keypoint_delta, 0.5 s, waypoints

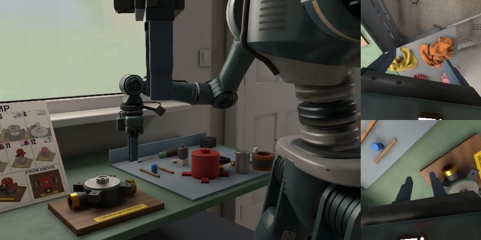R -142 284 1034, 0 100 0, 27 0 -96, 40. L -26 28 400, 0 100 0, 12 0 -99, 110. Base. Camera 393, 0 17 99, 100 0 0

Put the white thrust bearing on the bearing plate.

R581525675518501502481501498 B500500500
